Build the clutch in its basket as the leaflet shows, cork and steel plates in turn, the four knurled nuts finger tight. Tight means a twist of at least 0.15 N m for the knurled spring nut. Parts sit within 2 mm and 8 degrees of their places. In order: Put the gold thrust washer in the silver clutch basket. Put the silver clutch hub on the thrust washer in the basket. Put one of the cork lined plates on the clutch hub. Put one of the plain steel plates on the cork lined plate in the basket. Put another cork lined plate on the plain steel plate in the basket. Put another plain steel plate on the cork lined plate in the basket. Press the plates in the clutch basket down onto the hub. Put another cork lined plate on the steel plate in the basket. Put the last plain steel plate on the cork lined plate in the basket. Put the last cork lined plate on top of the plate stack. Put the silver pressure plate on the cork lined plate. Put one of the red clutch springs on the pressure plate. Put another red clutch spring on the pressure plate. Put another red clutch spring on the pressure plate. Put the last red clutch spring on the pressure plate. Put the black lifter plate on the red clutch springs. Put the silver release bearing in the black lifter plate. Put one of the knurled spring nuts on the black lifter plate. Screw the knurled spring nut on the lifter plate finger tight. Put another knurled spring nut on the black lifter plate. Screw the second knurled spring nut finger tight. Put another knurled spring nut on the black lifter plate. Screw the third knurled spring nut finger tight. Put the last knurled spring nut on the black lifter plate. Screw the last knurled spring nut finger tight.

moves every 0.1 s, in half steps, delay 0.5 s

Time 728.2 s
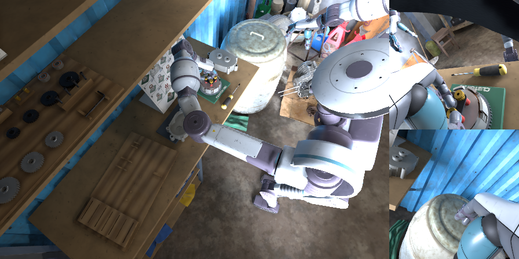C564 R642758514500600500432500573119t521486652i530630654m506630655e725626443 L505772462501600501400501491003t529458633i526425636m509445580e495718356

Li500499500
Lt500501500i500498500
Lt499502500i500498500
Lt498504500i500496500
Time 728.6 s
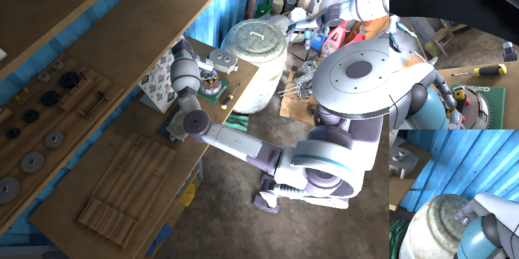C564 R642758514500600500432500573119t521486652i530630654m506630655e725626443 L505772463501600500400501492003t529458633i527425636m509445579e495718356

hold
Lm500500501
Lt497501501m500501507
L500500498500494500500t496501501m500500507
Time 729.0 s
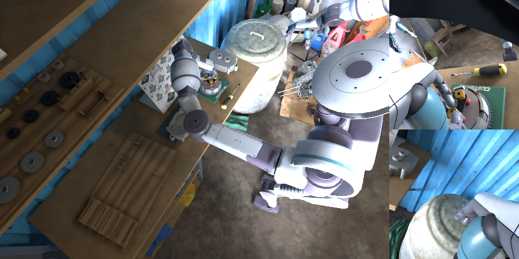C564 R642758514500600500432500573119t521486652i530630654m506630655e725626443 L505772463501600500400501492004t531459633i527424636m509445579e495718357

L500496500500476500500i499500500m500500507
L498492500500454500500t497500500m500500507
L496494499500426500500m500501506e458508416
L495498497502406500500m500500505
